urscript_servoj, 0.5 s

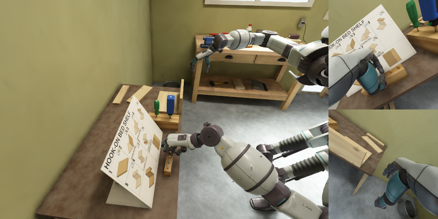R joints 114 84 -80 115 69 -61 36, 682 -470 165, 0 0 -100, 100 0 0, 90, tips 21 3 153, 30 113 155, 6 113 154. L joints 72 50 -41 106 30 -63 42, 842 287 52, 27 -1 -96, -96 3 -27, 0, tips 24 -46 133, 27 -68 136, 9 -55 81. Torso joints 371. Base. Camera 812 788 727, 10 -78 -62, -99 -13 1
servoj([1.9857, 1.4698, -1.3916, 2.0059, 1.2115, -1.0642, 0.6198]) # right
rq_move(63) # right
set_thumb([0.021, 0.003, 0.153]) # right
set_index([0.030, 0.113, 0.155]) # right
set_middle([0.006, 0.113, 0.154]) # right
servoj([1.2617, 0.8677, -0.7070, 1.8470, 0.5266, -1.0930, 0.7269]) # left
rq_move(255) # left
set_thumb([0.024, -0.046, 0.133]) # left
set_index([0.027, -0.068, 0.136]) # left
set_middle([0.009, -0.055, 0.081]) # left
set_torso([0.371])
set_base([0.000, 0.000, 0.0000])

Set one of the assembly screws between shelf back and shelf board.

rq_move(61) # right
servoj([1.3071, 0.8797, -0.7075, 1.8651, 0.5646, -1.1327, 0.7222]) # left
set_thumb([0.025, -0.051, 0.131]) # left
set_index([0.029, -0.062, 0.132]) # left
set_middle([0.009, -0.056, 0.078]) # left
